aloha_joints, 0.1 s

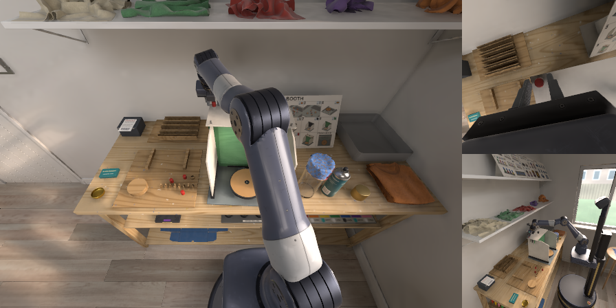R joints -23 50 39 -10 68 -155, 706 232 346, 42 0 -91, 0 -100 0, 34. Torso joints 583. Base. Head 0 49. Camera 20 155 786, 66 0 -75, 0 -100 0
[-0.396, 0.877, 0.675, -0.175, 1.190, -2.709, 0.31, 0.583, 0.000, 0.000, 0.000, 0.001, 0.849]

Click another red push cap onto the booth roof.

[-0.397, 0.876, 0.648, -0.173, 1.218, -2.714, 0.31, 0.583, 0.000, 0.000, 0.000, 0.002, 0.850]
